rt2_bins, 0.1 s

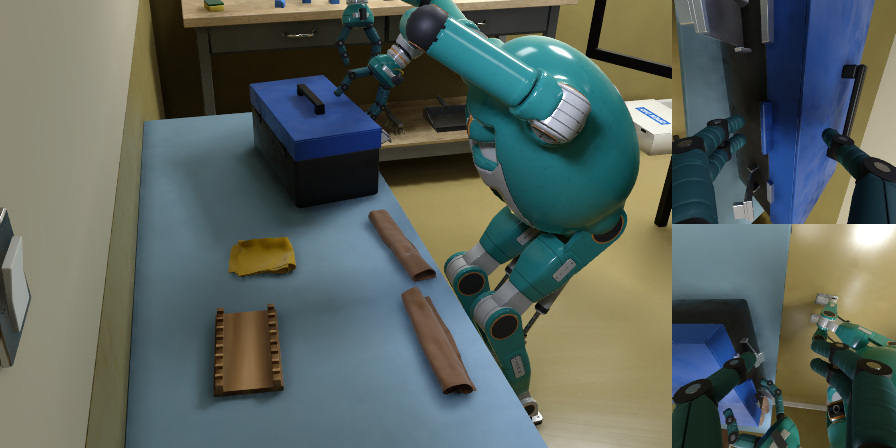R 357 -368 201, 4 35 -94, -99 -12 -9, 60, tips 0 -40 146, 12 38 147, -12 37 147. L 434 -153 159, 74 6 -67, 67 5 74, 85, tips 0 51 146, 12 -50 147, -12 -50 147. Base. Camera 874 1449 788, -21 -84 -51, -97 24 0

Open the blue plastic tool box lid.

0 128 128 128 128 128 128 133 128 128 128 128 128 128 128 128 128 129 128 128 128 128 128 83 128 128 128 128 128 128 128 128 128 128 128 128
